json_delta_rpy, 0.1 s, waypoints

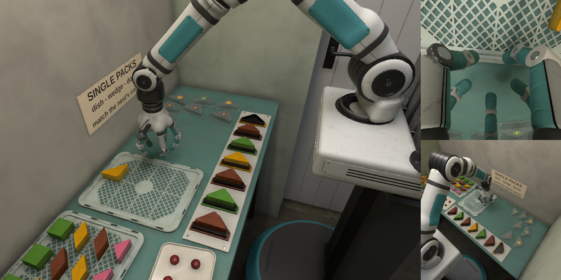R 622 127 71, 0 -1 -100, 68 -74 0, 60, tips 0 -38 147, 36 -12 147, 22 31 147, -22 31 146, -36 -11 147. Base. Camera 234 736 662, 26 -74 -62, -94 -33 0

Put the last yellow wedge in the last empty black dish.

{"arm": {"position": {"x": 62.0, "y": 65.2, "z": -4.3}, "rotation": {"roll": 0.3, "pitch": -0.3, "yaw": -0.3}, "thumb": {"thumb_x": 0.0, "thumb_y": 1.7, "thumb_z": 0.0}, "index": {"index_x": -1.2, "index_y": -0.1, "index_z": 0.1}, "middle": {"middle_x": -0.7, "middle_y": -0.9, "middle_z": -0.1}, "ring": {"ring_x": 0.8, "ring_y": -0.5, "ring_z": -0.1}, "little": {"little_x": -0.1, "little_y": 0.1, "little_z": -0.1}}, "base": {"forward": -0.1, "left": -0.1, "turn_left": 0.0}}
